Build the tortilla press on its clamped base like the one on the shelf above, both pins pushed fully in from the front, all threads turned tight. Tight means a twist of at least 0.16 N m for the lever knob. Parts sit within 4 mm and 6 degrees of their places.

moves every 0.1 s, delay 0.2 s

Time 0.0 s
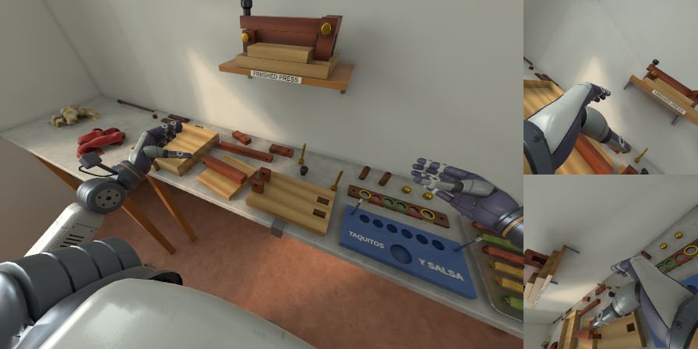C547 R587569317425509565565527571096t515488623i521606624m504606625r487607622l472604602e603624216 L443573354588510546541531415096t515512623i521394624m504394625r487393622l472396602e383603238 E526546

hold
R500498500 L500498500
R500492500e500492500 L500492500e500492500
R500483500e500483500 L500483500e500483500
R500475500e501476501 L500475500e500478501
R500472500e503475502 L500472500e501480502
R500474500e502475502 L500473500e501480502
R500477500e500477500 L500477500e501478500
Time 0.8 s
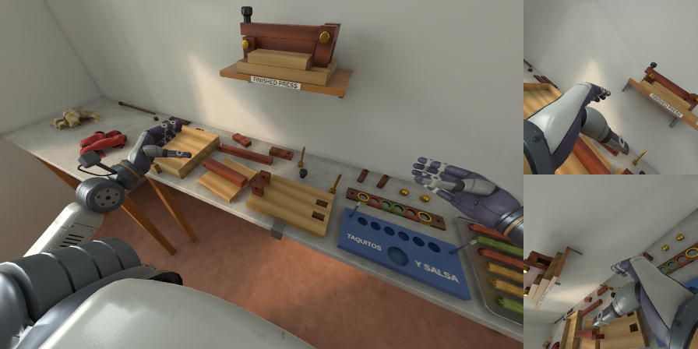C547 R587569317425509565565527571096t515488623i521606624m504606625r487607622l472604602e603623216 L443573354588510546541531415096t515512623i521394624m504394625r487393622l472396602e383604238 E526546

R500478500e499478499 L500479500e500477499
R499477500e500477500 L500477500e500477500
R500477500e500477500 L500477500e500477500
R500479500e499479499 L500479500e500477499
R500484500e496481496 L500484500e498474497
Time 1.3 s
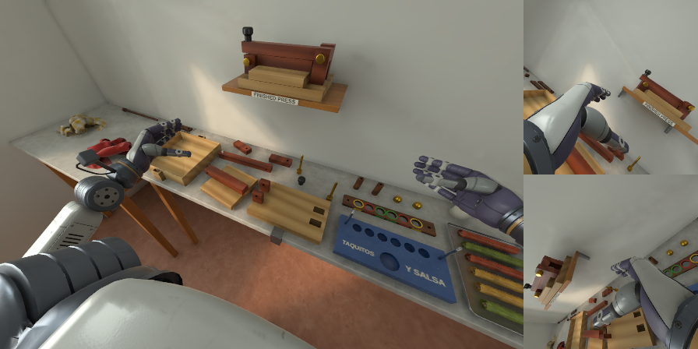C547 R587568317425509565565527571096t515488623i521606624m504606625r487607622l472604602e604623217 L443572354588510546541531414096t515512623i521394624m504394625r487393622l472396602e384604239 E526546

R500491500e496488496 L500491500e498481497
hold
hold
hold
hold
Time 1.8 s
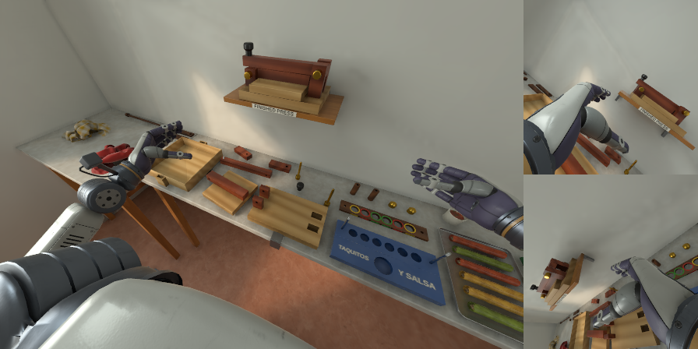C547 R587570317425509565565527571096t515488623i521606624m504606625r487607622l472604602e603624216 L443574354588510546541531414096t515512623i521394624m504394625r487393622l472396602e383603238 E526546

hold
B500500497
B500500485
R500500500 B500500467
B500500450
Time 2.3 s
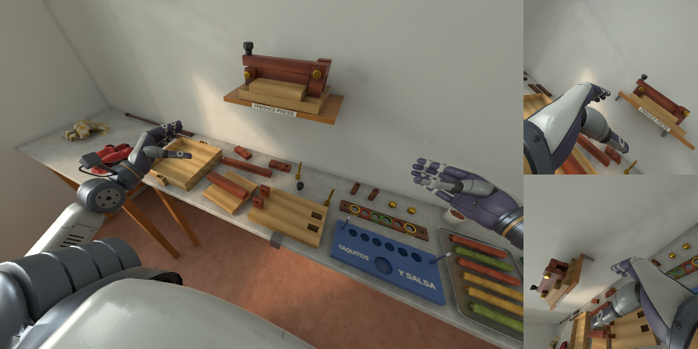C547 R587569317425509565565527571096t515488623i521606624m504606625r487607622l472604602e603624215 L443573354588510546541531415096t515512623i521394624m504394625r487393622l472396602e384603239 E526546

B500500440
B500500437
B500500441
B500500454
B500500472
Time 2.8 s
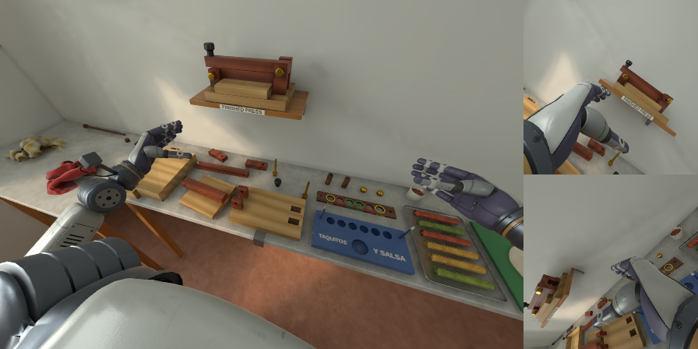C547 R587569317425509565565527571096t515488623i521606624m504606625r487607622l472604602e603624215 L443573354588510546541532414096t515512623i521394624m504394625r487393622l472396602e383603238 E526546

hold
hold
hold
hold
hold
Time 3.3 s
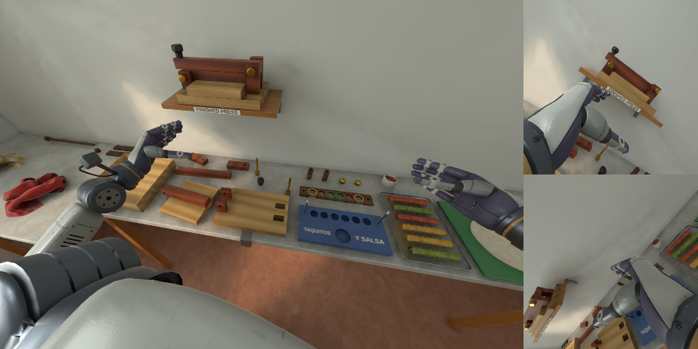C547 R587569317425509565565527571096t515488623i521606624m504606625r487607622l472604602e603624216 L443573354588510546541531415096t515512623i521394624m504394625r487393622l472396602e383603238 E526546

hold
hold
Li501500500m501500500r500516501l500505502
Li502500500r500543492l502529507
Li502500500m502500500r502561465l506557491
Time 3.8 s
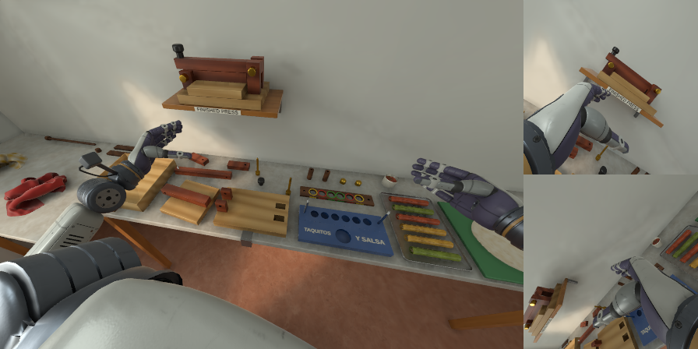C547 R587569317425509565565527571096t515488623i521606624m504606625r487607622l472604602e603624216 L443573354588510546541531415096t515512623i521394624m504394625r487393622l472396602e383603238 E526546

Lr503546448l507557463
Ll504530455
Lr501503482l500506469
Ll500500491
Lt500497501i500504501m500504500r500499496l501500496
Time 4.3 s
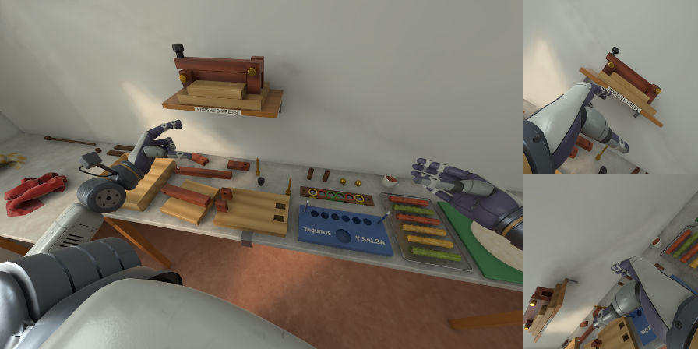C547 R587569317425509565565527571096t515488623i521606624m504606625r487607622l472604602e603624216 L443573354588510546541531415096t515512623i523394624m506394625r490461573l479462572e383603238 E526546

L501502502500500502500t500488501i500515501m500512500
L502505505499500504500m500512500l500499498
L505511510498500509500t500488500i501511500m500512500
L507516516497500514500t500489500i501511500m500512500
L509520520497500518500t500488500i500504500m500512500
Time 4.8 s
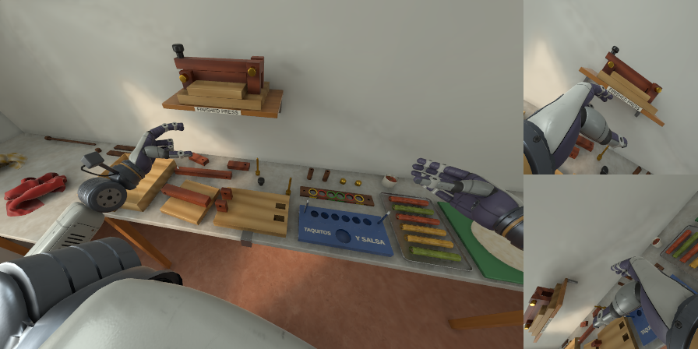C547 R587569317425509565565527571096t515488623i521606624m504606625r487607622l472604602e603624216 L444575355588514546540532414078t515501624i523409625m506406625r490460566l479461560e383604240 E526546

L510522522497500519500t500494500i500504500m500505500
L510523523496500520500t500496500i500503500m500503500
L511523523496500520500t500496500m500503500r500500499l500500499
L511523523496500520500t500499500m500502500r500500499
L512523522496500520500t500494500i500504500m500504500
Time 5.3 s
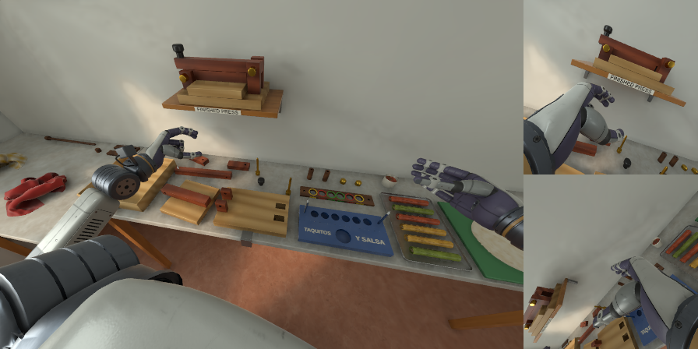C547 R587569317425509565565527571096t515488623i521606624m504606625r487607622l472604602e603624216 L448585364581539545530538412057t515489624i524417626m506417625r490460566l478461560e382606251 E526546

L511523522496500520500t500501500i500501500m500499500r500500501l501500500
L512524523497500520500t500501500i500499500m500499500
L512524523497500520500
L512524523496500520500
L512523522496500521500e499478542
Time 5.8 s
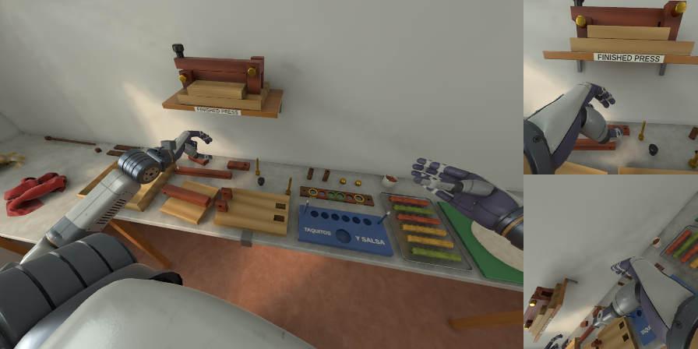C547 R587569317425509565565527571096t515488623i521606624m504606625r487607622l472604602e603624216 L453599376560569541515540410052t515487624i524420626m506419625r490460566l479461559e381601273 E526546

L513524523496500520500e501477543
L513524523497500520500e507481543
L512525523497500520500e513490540
L511525522496500520500e521501537
L512525522496500520500
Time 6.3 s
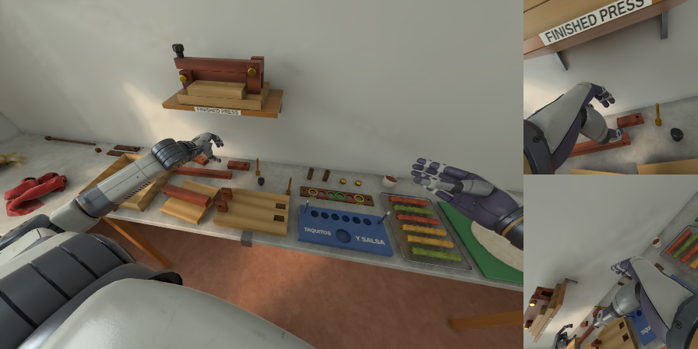C547 R587569317425509565565527571096t515488623i521606624m504606625r487607622l472604602e603624216 L458612388533587536501538407053t515487624i524419626m506419625r490460566l479461559e383592294 E526546

L514525523496500520500
L514526523497500520500
L514526523497500520500
L514526522496500520500
L514526523496500520500
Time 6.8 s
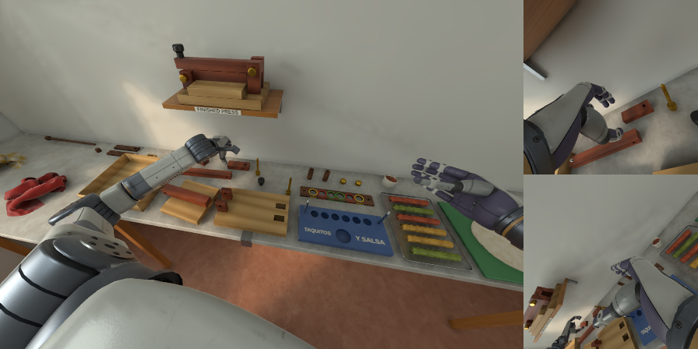C547 R587569317425509565565527571096t515488623i521606624m504606625r487607622l472604602e603624216 L463624398504595530491531405053t515487624i524419626m506419625r490460566l479461559e395598306 E526546

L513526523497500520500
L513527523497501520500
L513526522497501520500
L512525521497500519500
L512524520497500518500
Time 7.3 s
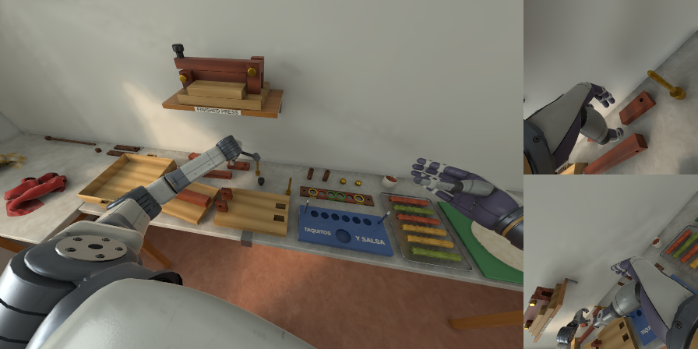C547 R587569317425509565565527571096t515488623i521606624m504606625r487607622l472604602e603624216 L468638410468592524481518404053t515487624i524419626m506419625r490460566l479461559e419605320 E526546

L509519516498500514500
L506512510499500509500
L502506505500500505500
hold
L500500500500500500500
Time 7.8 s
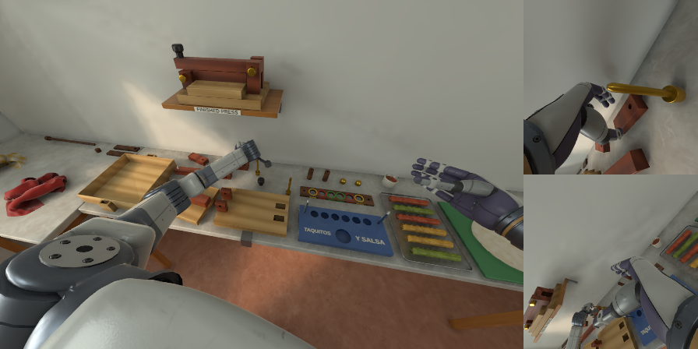C547 R587569317425509565565527571096t515488623i521606624m504606625r487607622l472604602e603624215 L472647418447582520477509403053t515487624i524419626m506419625r490460566l479461559e434605325 E526546

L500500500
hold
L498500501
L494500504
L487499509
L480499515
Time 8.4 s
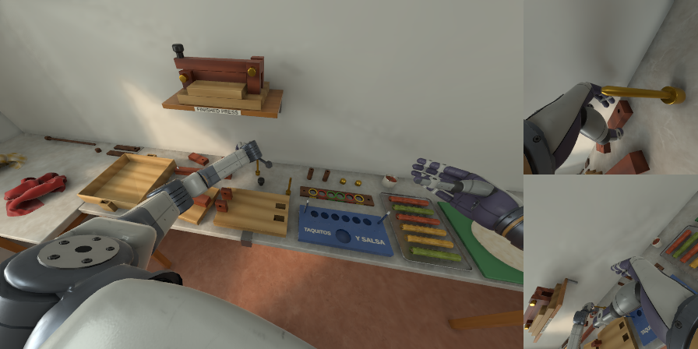C547 R587569317425509565565527571096t515488623i521606624m504606625r487607622l472604602e603624216 L472647418446582520477509403053t515487624i524419626m506419625r490460566l479461559e434605325 E526546

L477499517500499500500
L480499514
L487499509
L493499504
Lm500497500
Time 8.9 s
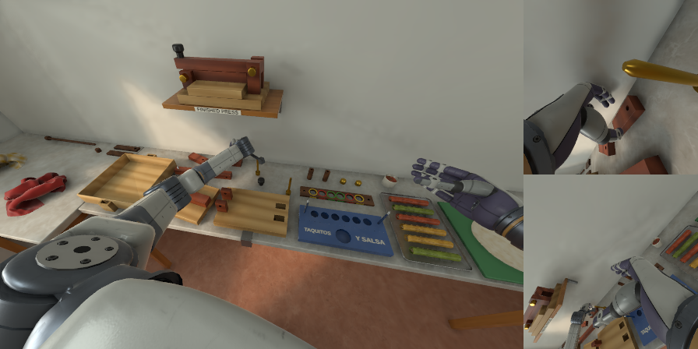C547 R587569317425509565565527571096t515488623i521606624m504606625r487607622l472604602e603624215 L463647424446582519478509403053t515487624i524419626m506420625r490460566l479461559e432603326 E526546

L499501502
Lm500496500
hold
L499504502m500495500
L498509503
L496516504
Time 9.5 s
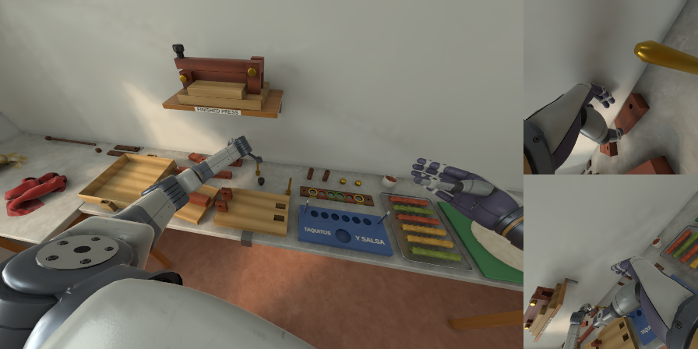C547 R587569317425509565565527571096t515488623i521606624m504606625r487607622l472604602e603624216 L462646425446582520478509403052t515487624i524419626m507421625r490460566l479461559e431603326 E526546

L495522505m500495500
L495522505
L497520505m500494499e505499502
L499516504e506498503
L499513504t500496500i500504500m500501500e506499502
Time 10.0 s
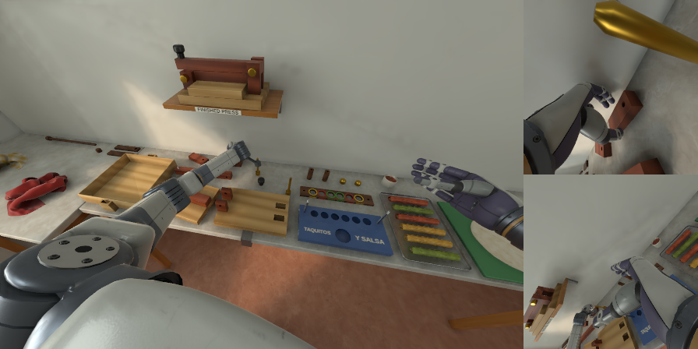C546 R587569317425509565565527571096t515488623i521606624m504606625r487607622l472604602e603624217 L460653426446582521478511403052t515487624i524419626m506421626r490460566l479461559e432605326 E526546

L500509504t500488500i500512500m501510501
L500507504t500488500i500512500m501511501
Lt500489500i500512500m501511500
Lt501496499i500503499m500502498
Lt502482495i499508497m500508496r500500498l500500499
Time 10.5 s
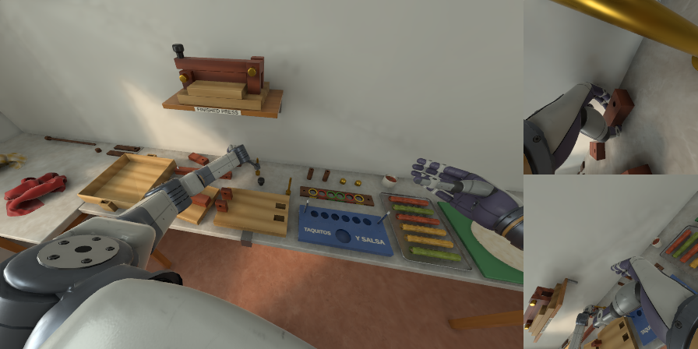C547 R587569317425509565565527571096t515488623i521606624m504606625r487607622l472604602e603624215 L459657426446582521478510403037t514481625i524428626m506429627r490460566l479461559e433604325 E526546

Lt503468489i498514495m499514493r500500497l500500497
Lt504463487i498518495m499518493r500500497
Lr500500497l501500497
Lt504464487i498519495m499518493r500500497
Lr500500497l501499498
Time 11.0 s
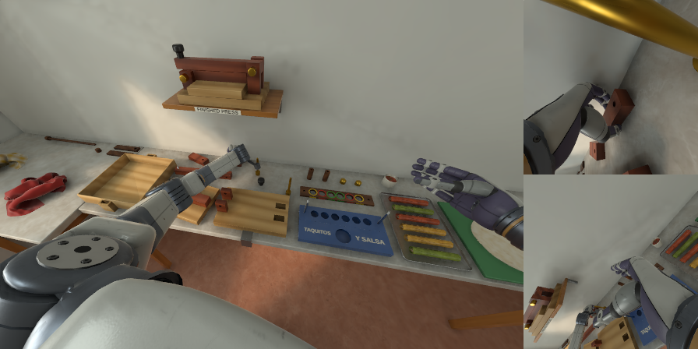C547 R587569317425509565565527571096t515488623i521606624m504606625r487607622l472604602e603624216 L459657427446582520478509403034t515478624i524429625m506430625r490460563l479461556e434604326 E526546

Lr500500497l500500498
hold
Lr500499497l500500498
L500499500
L500493500
L501483498t503465488i498518495r499499499l500499499
L504470493501498498500t502473492i499514497m500514496r499499499
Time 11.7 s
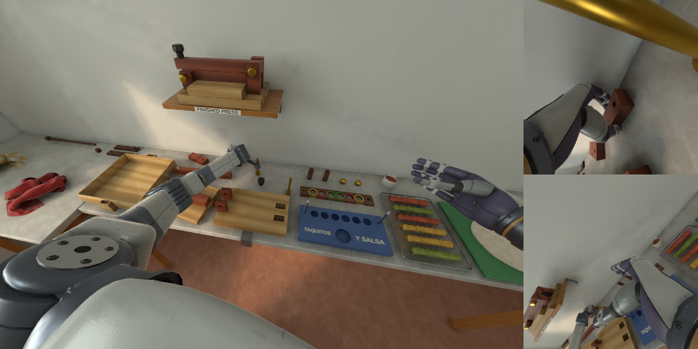C547 R587569317425509565565527571096t515488623i521606624m504606625r487607622l472604602e603624216 L459657426446582520478509403034t515478624i524429625m506430625r491459558l479460552e433604326 E526546

L507463484503496495500t502474493i499513497m500513496l500499499
L512464472506493492500t502472491i499514496m500514495r500499499l500499499
L516468463508490489500t502469490i498516496m499516494
L520474457509489487500t503465488i498518495m499518493r500498499
L520477456509488486500t503464487i497519495m499519493
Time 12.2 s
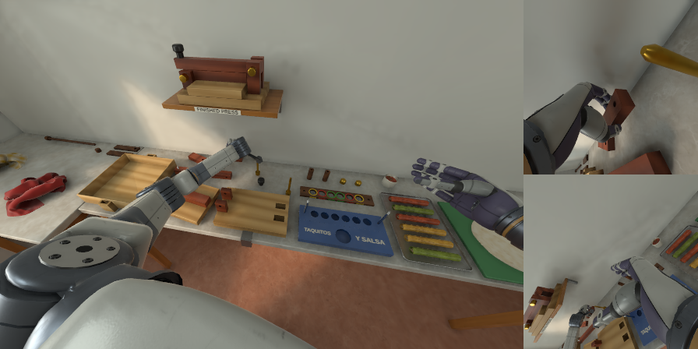C547 R587569317425509565565527571096t515488623i521606624m504606625r487607622l472604602e603624216 L463642419451585521485516402034t514479624i524430625m507429626r490458556l478459551e425605323 E526546

L520480456509488486500
L520482458509487486500t504464487e499513488
L520485461509488486500
L520487464510488486500
L520489466509488486500
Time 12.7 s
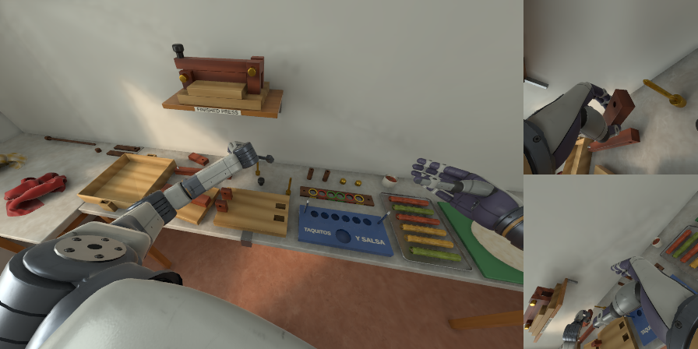C547 R587569317425509565565527571096t515488623i521606624m504606625r487607622l472604602e603624216 L472633400466590526508531405034t514479624i523430626m507430625r490457556l478458551e422610317 E526546

L521491468509487486500
L521492469509488486500
L520494470509488486500
L519494472509488487500e518514490
L520495472509488486500e523516487
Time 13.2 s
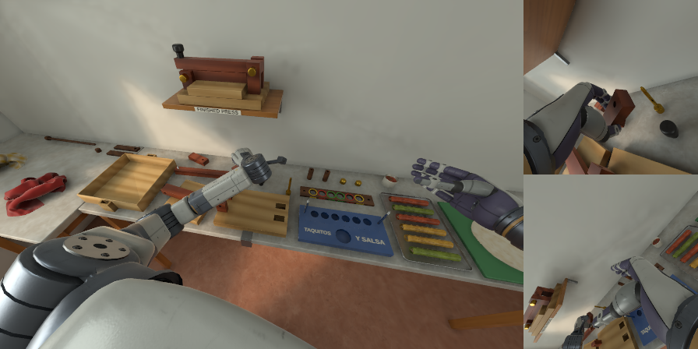C547 R587569317425509565565527571096t515488623i521606624m504606625r487607622l472604602e603624216 L484627382483591537538541417034t514479624i523430626m507430625r490457556l478458551e430620310 E526546

L521495473510488486500e529522479
L521496473510488486500e536527469
L520496474509488487500e540526463
L520497475509488487500e539522463
L519498477509488487500e532515470
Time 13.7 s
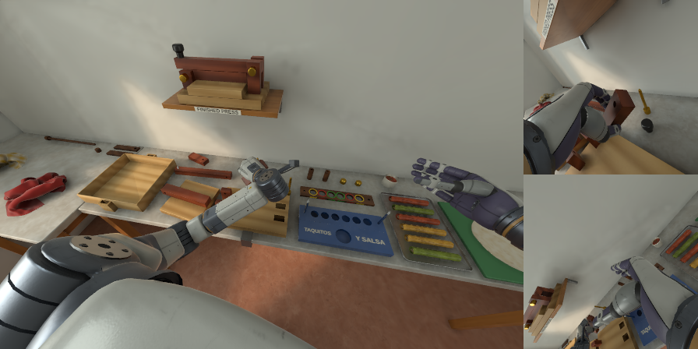C547 R587569317425509565565527571096t515488623i521606624m504606625r487607622l472604602e603624216 L493624370495587549561541432034t514479624i523430626m507430625r490457556l478458551e441628301 E526546

L519500478510488486500e526510478
L520502481510489486500e522506482
L520504483510489486500
L520506485509488487500
L520508486509488486500
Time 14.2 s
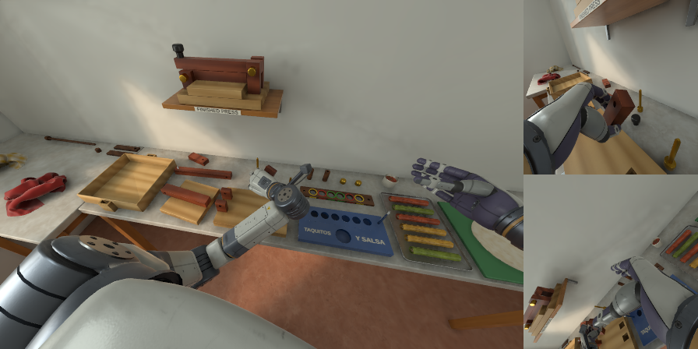C547 R587569317425509565565527571096t515488623i521606624m504606625r487607622l472604602e603624216 L503623359504578562582533453034t514479624i523430626m507430625r490457556l478458551e456635287 E526546

L521509489509488486500e521501487
L520510491509489486500t504469490i499515496m499515495e515499496
L519512492509489487500t503474492i499513496m499513495e512497502
L517515492508490488500e509497503
L514519494506492491500e507498501
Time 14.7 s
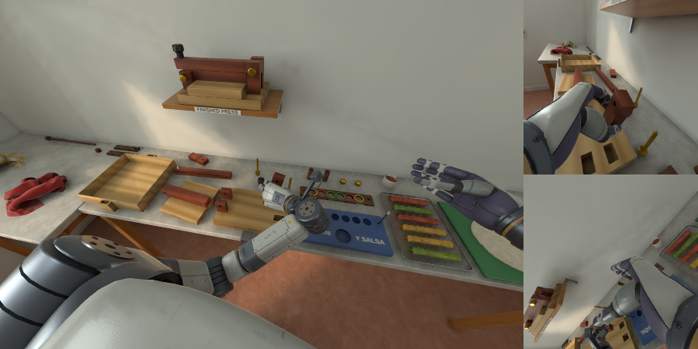C547 R587569317425509565565527571096t515488623i521606624m504606625r487607622l472604602e603624216 L514627353507565576596516477034t514479624i524430626m506429626r490457556l478458551e467636281 E526546

L509520496504495494500t504471492e502500500
L504518498502498497500t504473492i499512497m500513496e499501499
L501514500e497501499
L500508500500500499500
L500503500
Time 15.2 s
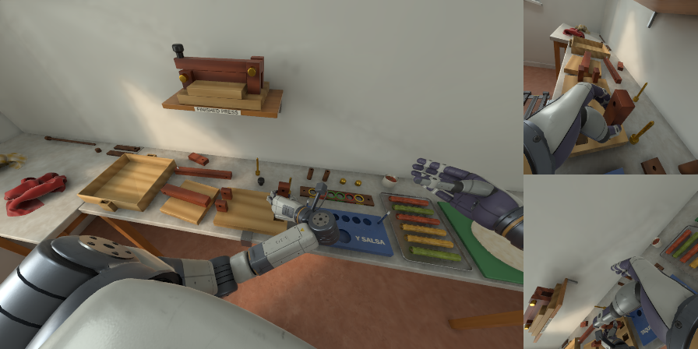C547 R587569317425509565565527571096t515488623i521606624m504606625r487607622l472604602e603624216 L519636351506557582599506488034t514479624i524430625m506430625r490457556l478458551e469636281 E526546

hold
hold
L500501500499499500500
L499502499
L499504499499498499500
L499505499499498499500
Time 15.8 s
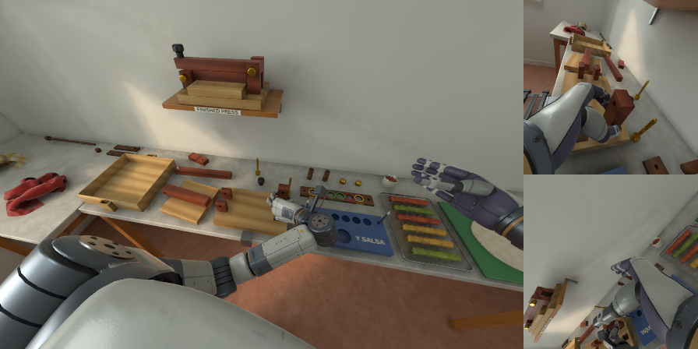C547 R587569317425509565565527571096t515488623i521606624m504606625r487607622l472604602e603624216 L519637351506557582599505489034t514479624i524430625m507430625r490457556l478458551e469636281 E526546

L500507500e500500502
L500508500e497500504
L500508501
L500507500t503471492i498513497m499514495
Lt502468489i497515496m498515494
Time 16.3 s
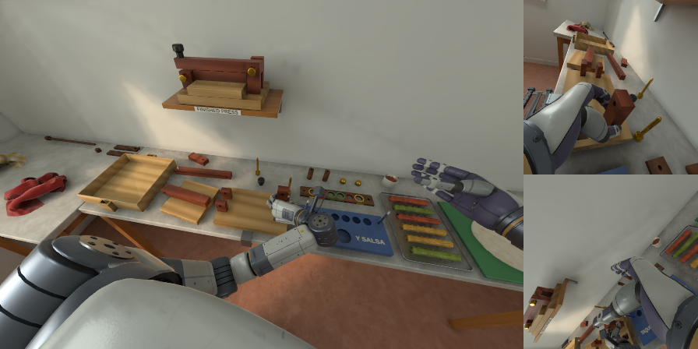C547 R587569317425509565565527571096t515488623i521606624m504606625r487607622l472604602e603624216 L519640351505558581600504491034t515479624i525430625m507430625r490457556l478458551e469636281 E526546

Lt502465487i497517495m498517493
Lt502463487i497518495m499518493
Lt501464487
hold
L499502499
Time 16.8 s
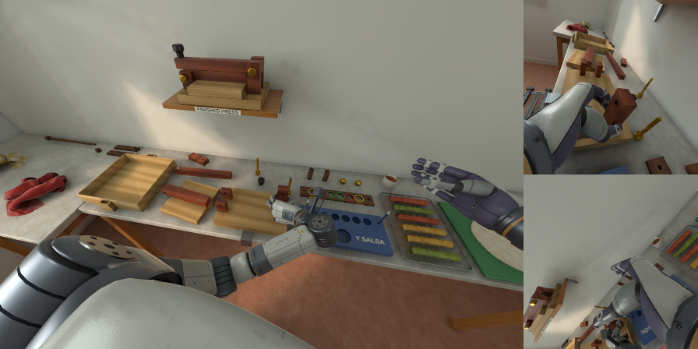C547 R587569317425509565565527571096t515488623i521606624m504606625r487607622l472604602e603624216 L519640351505557582599504491034t517479624i524430625m507430625r490457556l478458551e469636281 E526546

L499499499
L500496500
L500493500e503499498
L500492500t501471491i499514496m499515495e504499497
Lt501474493i499512497m499513496
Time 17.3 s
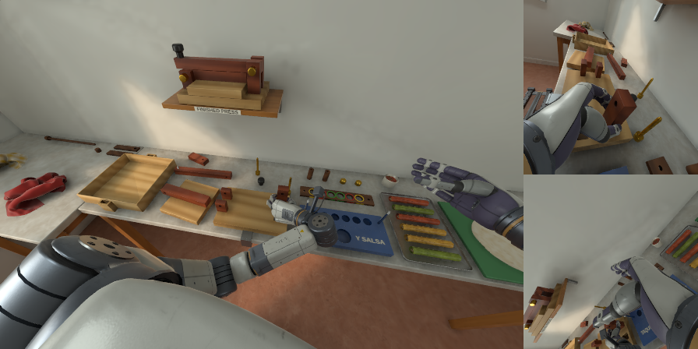C547 R587569317425509565565527571096t515488623i521606624m504606625r487607622l472604602e603624216 L519639351505558581599504491034t515479624i524430625m507430625r490457556l478458551e469636281 E526546

L500498500
Lt503470491i498514497m499515495
Lt504466489i498515496m499517494
Lt505463487i498517495m499519493
L500501500501500498500
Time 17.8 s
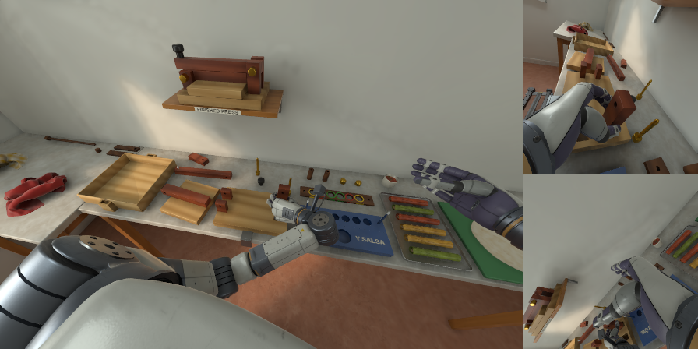C547 R587569317425509565565527571096t515488623i521606624m504606625r487607622l472604602e603624215 L519638351505558581599504491034t513479624i524430625m506429626r490457556l478458551e470636280 E526546

L500502500502499497500e497500502
L500503500502499496500i497517495
L500504500502499496500e496500504
L500506500
L500507500500500499500
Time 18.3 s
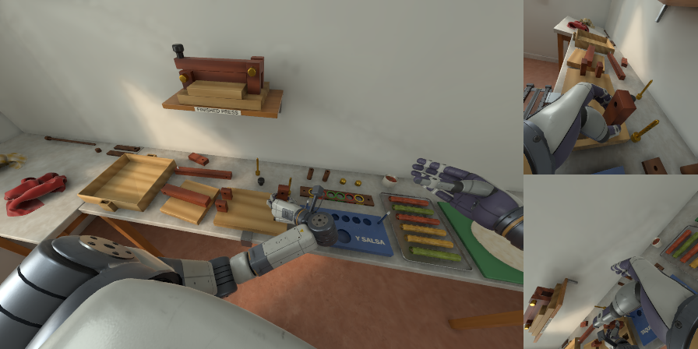C547 R587569317425509565565527571096t515488623i521606624m504606625r487607622l472604602e603624215 L519639351507556583600499492034t513479624i524431625m506430626r490457556l478458551e468636281 E526546

L500507500
L500506499
L500506500
hold
hold
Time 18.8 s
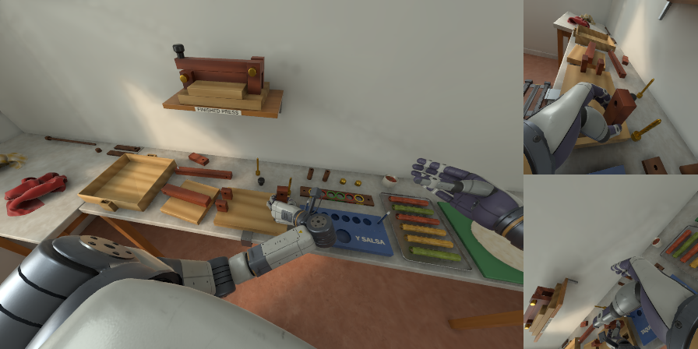C547 R587569317425509565565527571096t515488623i521606624m504606625r487607622l472604602e603624216 L519640351508555583600498492034t516479624i524430625m506430626r490457556l478458551e468636281 E526546

hold
L501501500
L501497500t500464487
L501494500
L501492500
L500493499
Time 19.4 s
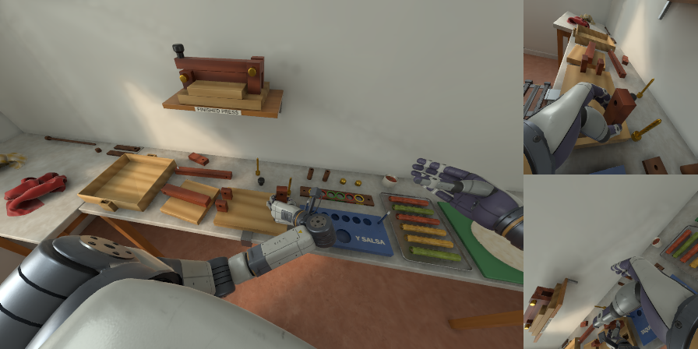C547 R587569317425509565565527571096t515488623i521606624m504606625r487607622l472604602e603624216 L519640351508556583600498492034t515478624i524430626m506430626r490457556l478458551e468636281 E526546

hold
L500499500
hold
hold
L501501500501499501500
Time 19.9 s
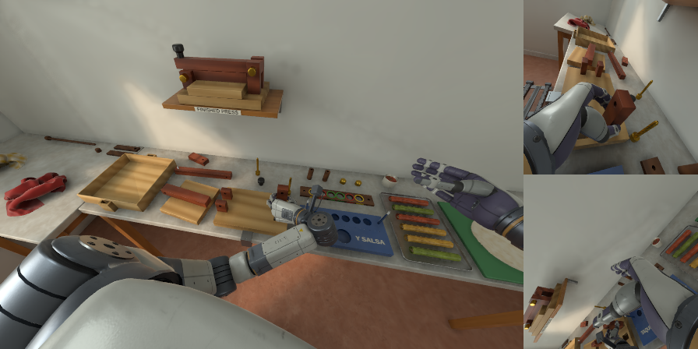C547 R587569317425509565565527571096t515488623i521606624m504606625r487607622l472604602e603624216 L519638351508556583600499492034t513478624i524430625m506429626r490457556l478458551e468636281 E526546

L501503500
L501506500501499501500
L500508500t505464487m500519492
L500508500
L500506500
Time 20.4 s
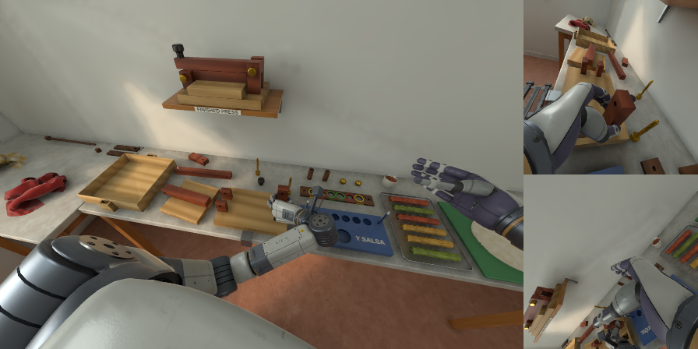C547 R587569317425509565565527571096t515488623i521606624m504606625r487607622l472604602e603624216 L519640351506555583600500493034t513478624i524430625m506429626r490457556l478458551e469636281 E526546

hold
hold
hold
hold
hold
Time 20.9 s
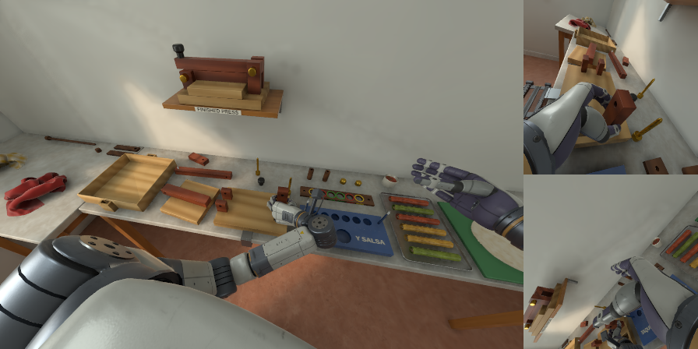C547 R587569317425509565565527571096t515488623i521606624m504606625r487607622l472604602e603624215 L519642351506555583600500493034t513478624i524430625m507429626r490457556l478458551e469636280 E526546

L500504499
L500509500
L500512500
L500510500t504472492i498514497m499515495
L500506499t501490498i499505499m500505498
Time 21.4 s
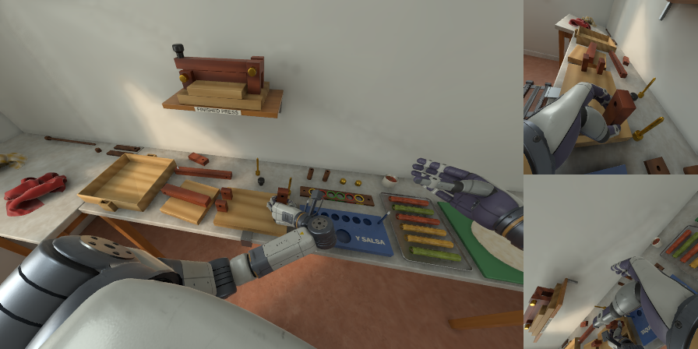C547 R587569317425509565565527571096t515488623i521606624m504606625r487607622l472604602e603624216 L519644351506555583600500493034t513478624i524430625m507429626r490457556l478458551e468636280 E526546

Lt500501500i500499500m500499500
Lt500503500i500497500m500497500
Lt500505500i500495500m500496500
Lt501509499i500490499m500490499r500502504l500501504
Lt501506500i500493499m500493499l500501503
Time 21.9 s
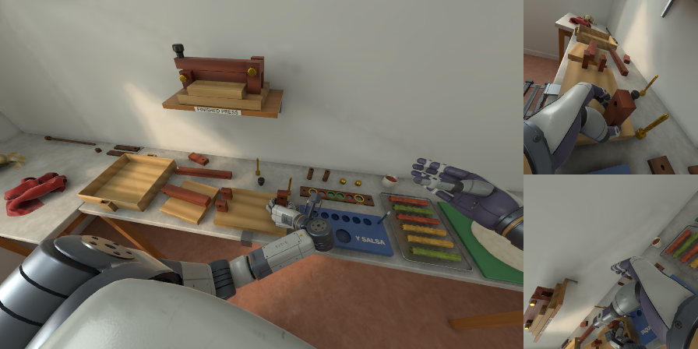C547 R587569317425509565565527571096t515488623i521606624m504606625r487607622l472604602e603624216 L519646351506555583600500493039t514481624i524428626m507427626r490457556l478458551e468636279 E526546

Li500496500m500497500r500502507l501502505
Lt501500500r500500504l500500503
Lt501499500i499501500r500500504l500500503
Ll500500502
Lr500500502
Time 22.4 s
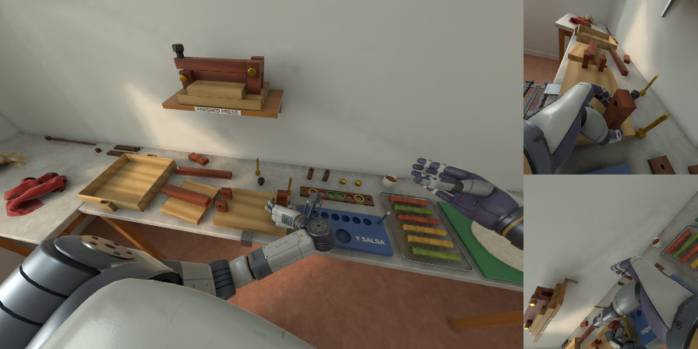C547 R587569317425509565565527571096t515488623i521606624m504606625r487607622l472604602e603624216 L519646351506555583600500493054t515488624i524419625m507419626r490459563l478460556e468636279 E526546

Ll500500501
Lr500501501l501500501
L500497500r500501501
L500491499
L499481497500501500500l500501501
L497470495500502500500
L491466497499507501500e492502498
